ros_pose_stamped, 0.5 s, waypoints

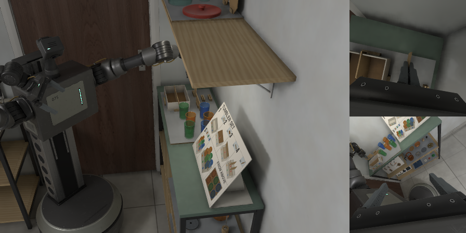R 290 -134 1203, 36 58 -73, 55 -77 -34, 110. L 330 793 910, -28 26 -92, 68 73 0, 2. Base. Camera 1446 -754 1964, -52 63 -57, 77 64 0
right_pose: {position: {x: 0.2899, y: -0.1340, z: 1.2028}, orientation: {x: -0.902, y: -0.228, z: -0.265, w: 0.255}}
right_gripper: {position: 0.1100}
left_pose: {position: {x: 0.3303, y: 0.7930, z: 0.9098}, orientation: {x: -0.359, y: -0.912, z: -0.071, w: 0.184}}
left_gripper: {position: 0.0022}
base: {forward: 0.0000, left: 0.0000, turn_left: 0.000}

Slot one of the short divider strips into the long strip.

right_pose: {position: {x: 0.2899, y: -0.1341, z: 1.2028}, orientation: {x: -0.901, y: -0.228, z: -0.265, w: 0.255}}
left_pose: {position: {x: 0.3250, y: 0.7685, z: 0.9461}, orientation: {x: -0.522, y: -0.831, z: -0.094, w: 0.164}}
left_gripper: {position: 0.0002}
base: {forward: -0.0001, left: 0.0000, turn_left: 0.000}
